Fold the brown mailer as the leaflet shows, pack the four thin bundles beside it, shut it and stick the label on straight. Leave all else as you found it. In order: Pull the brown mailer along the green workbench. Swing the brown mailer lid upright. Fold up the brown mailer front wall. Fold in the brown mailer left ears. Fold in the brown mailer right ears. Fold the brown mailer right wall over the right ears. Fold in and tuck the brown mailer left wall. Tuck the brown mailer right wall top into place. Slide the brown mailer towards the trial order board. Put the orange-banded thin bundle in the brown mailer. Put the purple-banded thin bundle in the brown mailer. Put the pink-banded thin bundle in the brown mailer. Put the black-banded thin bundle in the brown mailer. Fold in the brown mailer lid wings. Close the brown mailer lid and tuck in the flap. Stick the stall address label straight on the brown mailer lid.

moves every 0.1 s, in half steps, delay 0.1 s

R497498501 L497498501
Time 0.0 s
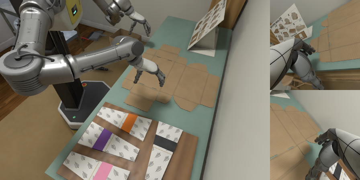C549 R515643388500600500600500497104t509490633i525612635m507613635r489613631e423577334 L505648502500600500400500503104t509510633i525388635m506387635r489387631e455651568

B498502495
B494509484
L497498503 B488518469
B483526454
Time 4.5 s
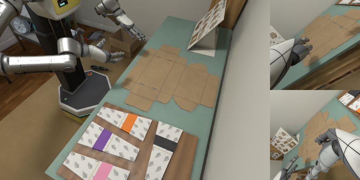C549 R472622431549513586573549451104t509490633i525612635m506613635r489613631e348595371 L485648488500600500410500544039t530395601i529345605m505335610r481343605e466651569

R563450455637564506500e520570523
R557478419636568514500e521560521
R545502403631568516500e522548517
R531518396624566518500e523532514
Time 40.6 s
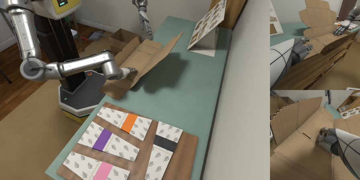C549 R481685424504600503548495588040t531605600i529655605m504666609r481656605e384630391 L505668546454576454433504574039t531395601i529345604m505334610r481344606e474577645

Rt499494506 L525510460484468512500
Rt498494507 L528510458484468510500
L528510457484466510500
Rt498493508m502472523 L531508455484466512500
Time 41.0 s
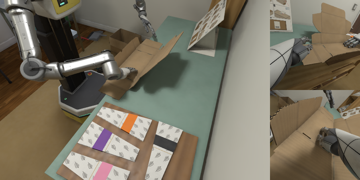C549 R481685424504600503548495588040t531605600i529655605m504666609r481656605e384630391 L511670536461565435417505555039t531395601i529345604m505334610r481344606e475586643

Rt498494506 L533506454484468512500
L536504453484468512500
Rt499495505 L536502453484468510500e520532471
Rt498492509 L535502456484468510500e520528471
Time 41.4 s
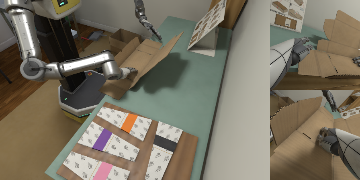C549 R481685424504600503548496588040t530604600i529655605m505666609r481656605e384630391 L519670526474553419405502532039t531395601i529345604m505334610r481344606e477594638

Rt498491510 L522502471489480507500e512520481
Rt499496505 L508502488497492501500e507508490
Rt498491510 L501498496
Rt499497504
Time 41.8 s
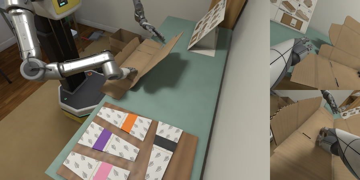C549 R481685424504600503548496588040t530604600i529655605m505666609r481656605e384630391 L524671521482547413402500520039t531395601i529345604m505334610r481344606e480598634

Rt498492509
Rt499497504
Rt498493508 L499500497
Rt499495506 L499498496
Rt499496505m501472523
Rt499497504 L499500497
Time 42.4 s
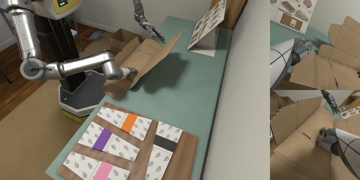C549 R481685424504600503548496588040t530604600i529655605m505666609r481656605e384630391 L524670520482547413402500520039t531395601i529345604m505334610r481344606e480598634

hold
Rt500499502
Rt500500501 Lt499503503
Rt500501499 Lt494526522i499503503m500503502r501500500
Rt500502498m501472523 Lt485569536i497507505m501509504r503501500
Rt501502498 Lt480608525i497508505m502518505r505506502
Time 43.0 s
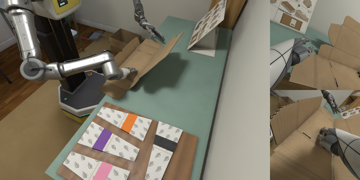C549 R481685423504600503548496588039t531606599i529655604m505667608r481656605e384630391 L524670520482547414402500520051t527408614i528347606m505336612r481344606e480598634

Rt500500501 Lt482614497i497509504m502516501r506513504
Rt499498502 Lt489581481m501512497r505507500
Rt499498503 Lt495541480
Lr501501499
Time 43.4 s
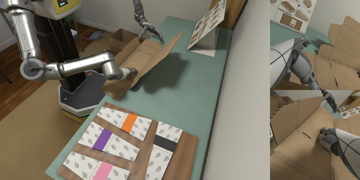C549 R481685423504600503548496588039t531606599i529655604m505667608r481656605e384630391 L524670520482547414402500520104t507523626i525357612m507356614r488355608e480598634

hold
Rt499497503 Lt500503496
Rt499497504m500472524 L492500485r500501500
L482500469
Ri500499501 L479498460
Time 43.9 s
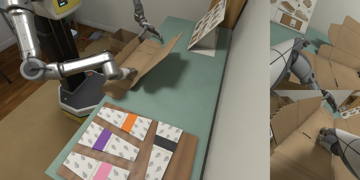C549 R481685423504600503548496588039t531606599i529655604m505667608r481656605e384630391 L523670519482547414402500520104t506539615i525358612m507357612r489356608e481598633

Rt499496505 L480500458
L504500461500498500500
L532498466500496500500e534496460
Rt499495505 L544498468500492500500
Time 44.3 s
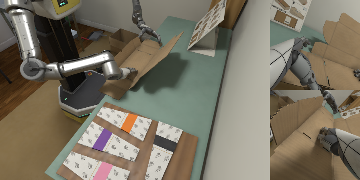C549 R481685423504600503548496588039t531606599i529655605m505667608r481656605e384630391 L520670512482547413402500520104t506539615i525358612m507357612r489357608e485598628

Rt499495506 L544500466500488500500
Rm500471524 L535500463502486501500
L524498457502482501500
Rt499495506 L509500452501480498500
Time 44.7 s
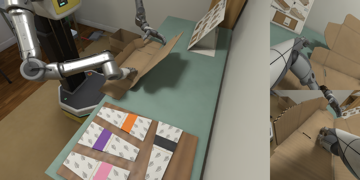C549 R481685423504600503548496588039t531606599i529655605m505667608r481656605e384630391 L530670504489546412401500512104t506539615i525358612m507357612r489357608e492598619

Rt498494507 L493500450501480498500
L477500455502480501500
Rt498493507 L465500459500482500500
L471500472500490500500
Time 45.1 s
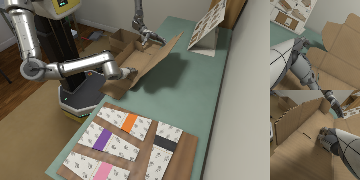C549 R481685424504600503548496588039t531606600i529655605m505667608r481656605e384630391 L530670494502547412400500497104t506539614i525358612m507357612r489357608e496602610

Rt498493508i500500499m500471524 L488500490
Rt498494507i500500499 L507500511500512500500
Rt498494508i500501500 L525502533500526500500m501502501
L536500545500534500500i500501501e495464536
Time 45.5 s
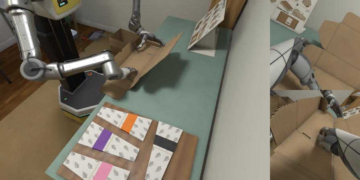C549 R481685424504600503548496588039t531605600i529655604m505667609r481656605e384630391 L527670492504547412400500496104t506539615i525357611m506356612r489357608e496603609

Rt498494507 L536500545500536500500e495470530
Rt498492508i500501499m500471524 L528500538500536500500e490488526
L517500526500536500500
Rt498493508 L511500518500534500500
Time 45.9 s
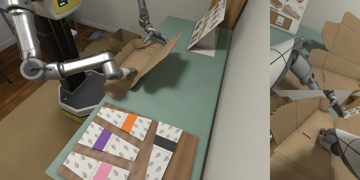C549 R481685424504600503548496588040t531605600i529655605m505667609r481656605e384630391 L533670500480546414403500523104t506539615i525358612m507357612r489357608e494597615

L510502516502534501500
Rm500470524 L508502513502534501500
Rt498494507 L506502508500534500500
Rt498493507 L503500503498534499500
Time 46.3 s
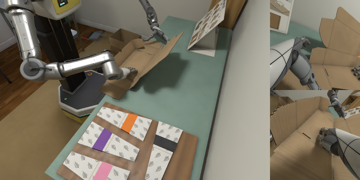C549 R481685424504600503548496588040t531605600i529657603m505666609r481656605e384630391 L535670504457547423412499548104t506539615i525358612m507357612r489357608e488609618

L499500497500534500500
Rt498494506 L494500492500534500500
Rt498495507 L493498489500534500500e525506449
Rt498494508 L479498500500524500500
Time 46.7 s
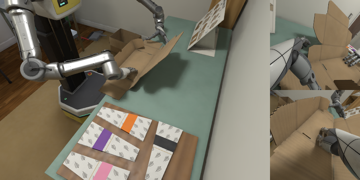C549 R481685424504600503548495588041t530604600i529657603m505666609r481656605e384630391 L534671505439547436428500569104t506539615i525358612m507357612r489357608e488616610

Rt499495506 L462498513500510500500
L451500522500504500500
L448500524500504500500
Rt498493507 L449500515500506500500
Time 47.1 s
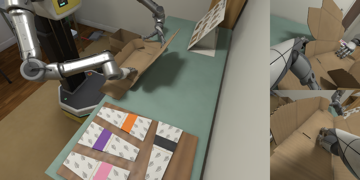C549 R481685424504600503548495588041t531605600i529657603m504666609r481656605e384630391 L526670507432547443436500577104t506539615i525357611m507357612r489357608e488616612

Rt498493508 L447500508500506500500
Rt498492509 L449500496500508500500i500503502e493492515
Rt499497504 L450500486501510503500
Rt499498503 L456500473501510503500
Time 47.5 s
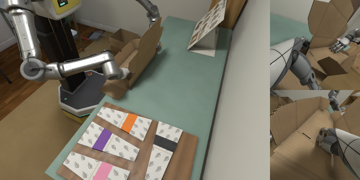C549 R481685424504600503548495588042t530604601i529657603m505666609r481656605e384630391 L515671510430547446439501579104t506539615i524356610m507357612r489357608e484614618

Rt500499502 L463500463500512500500i501503503
Rt499497504 L475498454500510500500
Rt499498503 L484500451500508500500i502502502
Rt500499501 L492500464
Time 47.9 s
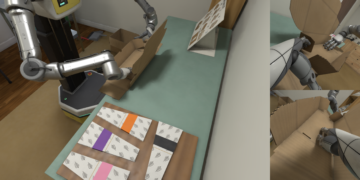C549 R481685424504600503548495588041t531605600i529657603m505666609r481656605e384630391 L507670503426546451445500583104t506539615i525359613m507357612r489357608e486615615

Rm500471523 Li501500500
Rt500501500 Li499498499
Li499498498
Rt500501499
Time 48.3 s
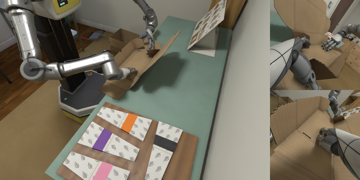C549 R481685423504600503548495588040t531606599i529657603m505667608r481656605e384630391 L506671499425547452446500584104t506539615i526359613m507357612r489357608e487616612

hold
L500498500
Rt500499502 L513494531500502500500
Rt499498503 L528490572500504500500e495482528
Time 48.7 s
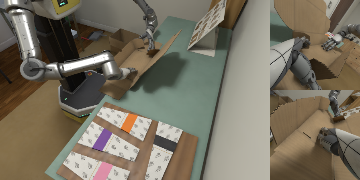C549 R481686423504600503548496588039t531607598i529657603m505667608r481656605e384630391 L506670499426547452446500584104t506539615i525358612m507357612r489357608e487616612

Rt500499502m500471525 L535486587501506498500
Rt499497503 L535484580501508496500i500501501m500501501r500501501
Rt499498503 L530478558502512488500t500497502i500504505m500504505r500504505
Rt500499501 L528472532502514480500t501493505i500508508m500508508r500508508
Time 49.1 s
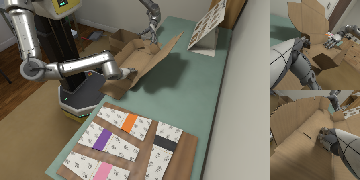C549 R481685423504600503548496588039t531607599i529657603m505667608r481656605e384630391 L513668515425548455449501586104t506539615i525358612m507358612r489357608e485612619

Rt499497503 L526468510504518474500t501492508i500510509m500510509r500510509
Rm501470524 L525464502505520472500t501489509i500511509m500511509r500511509
Rt499496505 L522464497503520470500t501491507i500511509m500511509r500511509
Rt499496505m500469525 L520464496503518470500t500495503i500505504m500505504r500505504
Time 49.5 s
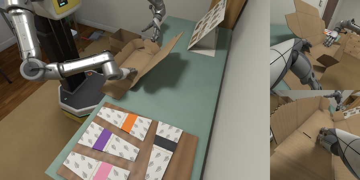C549 R481686423504600503548496588040t531606599i529657603m505668608r481656605e384630391 L519661520430563466462507592104t506530623i525368622m507368623r489368619e488606619

L519464493503518470500i500505503m500505503r500505503
Rt499496505 L516464490503520470500t500499500i500504502m500503502r500503502e520468490
L504470482503520470500t501495501i500507504m500506504r500506504
Rm501471524 L493478475504518468500t501492502i500508505m500508505r500508506
